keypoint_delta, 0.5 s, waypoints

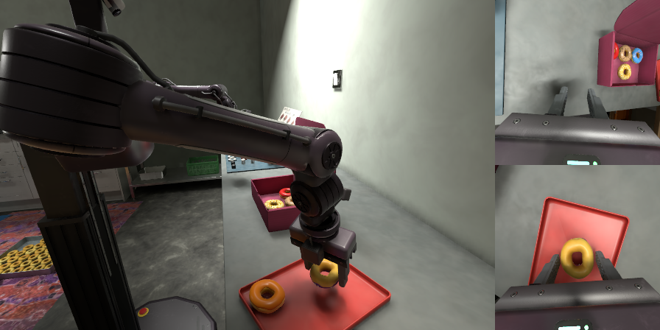R 139 370 394, 17 97 19, 74 0 -67, 63. L -32 262 1053, 35 87 -34, 10 -39 -91, 35. Base. Camera 431, -2 31 95, 100 6 0

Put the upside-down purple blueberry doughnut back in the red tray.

R496532499504501497497501503 L500500500500500500500500500 B500500500
